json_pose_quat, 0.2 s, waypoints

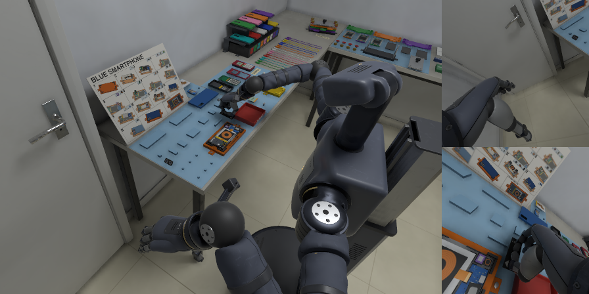R 510 -334 36, 1 2 -100, 97 -25 1, 0, tips 17 36 107, 19 52 108, 6 45 65, -10 41 58, -22 41 53. L 365 405 219, 0 0 -100, -100 0 0, 96, tips 15 12 123, 21 -106 124, 4 -106 125, -13 -107 122, -28 -104 102. Base. Camera 203 635 800, 23 -68 -69, -93 -37 7
{"right": {"position": [0.510, -0.334, 0.036], "rotation": [0.005, -0.791, -0.612, -0.011], "gripper": 0.000, "thumb": [0.017, 0.036, 0.107], "index": [0.019, 0.052, 0.108], "middle": [0.006, 0.045, 0.065], "ring": [-0.010, 0.041, 0.058], "little": [-0.022, 0.041, 0.053]}, "left": {"position": [0.365, 0.405, 0.219], "rotation": [0.000, 0.707, -0.707, 0.000], "gripper": 0.096, "thumb": [0.015, 0.012, 0.123], "index": [0.021, -0.106, 0.124], "middle": [0.004, -0.106, 0.125], "ring": [-0.013, -0.107, 0.122], "little": [-0.028, -0.104, 0.102]}, "base": [0.000, 0.000, 0.000]}

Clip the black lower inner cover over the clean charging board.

{"right": {"position": [0.460, -0.274, 0.030], "rotation": [0.013, -0.793, -0.609, -0.014], "thumb": [0.018, 0.040, 0.105], "index": [0.019, 0.048, 0.106], "middle": [0.006, 0.045, 0.066], "little": [-0.021, 0.041, 0.052]}, "left": {"position": [0.364, 0.405, 0.219]}}
